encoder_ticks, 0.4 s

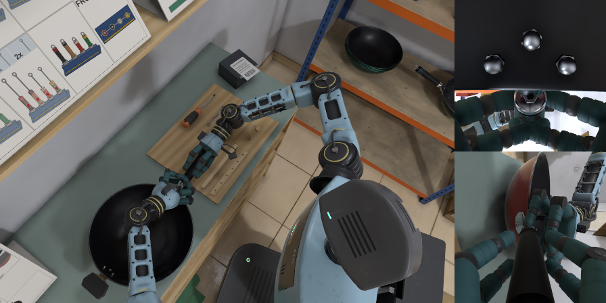R joints 55 76 -82 106 -16 40 75, 456 -168 123, 25 92 -29, 8 28 96, 31, tips 18 -23 131, 19 24 131, -19 24 131, -19 -24 131. L joints 73 17 -96 70 -27 47 -1, 465 -137 114, -24 -90 -37, 97 -26 0, 19, tips 19 18 107, 19 -18 108, -19 -4 107, -19 4 106. Torso joints 725. Base. Camera 275 225 1090, 9 -46 -88, -93 -36 9
2669,2913,1120,3251,1865,2507,2902,31,18,-23,131,19,24,131,-19,24,131,-19,-24,131,2884,2237,954,2842,1738,2584,2035,19,19,18,107,19,-18,108,-19,-4,107,-19,4,106,725,0,0,2048

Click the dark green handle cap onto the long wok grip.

2661,3011,1140,3238,1902,2616,2876,30,19,-24,131,19,24,131,-19,24,131,-19,-24,132,2885,2238,954,2843,1738,2585,2036,4,19,1,95,19,7,82,-19,16,83,-19,-15,84,725,0,0,2048
